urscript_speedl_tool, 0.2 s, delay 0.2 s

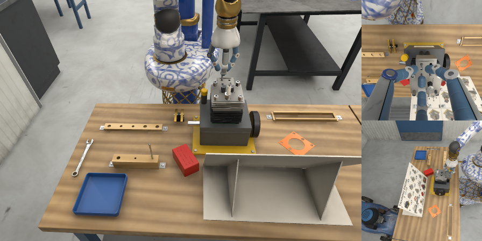R 124 451 703, 1 100 0, 83 -1 -55, 18, tips 0 -17 146, 15 8 146, -15 9 146. Base. Camera 1450, -3 70 71, 100 4 0

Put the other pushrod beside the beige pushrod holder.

speedl(in_tool([-0.002, -0.002, 0.031, 0.00, 0.00, 0.00]), a=5)
rq_move(222)
set_thumb([0.000, 0.000, 0.000])
set_index([0.000, 0.000, 0.000])
set_middle([0.000, 0.000, 0.000])
set_base([0.000, 0.000, 0.00])
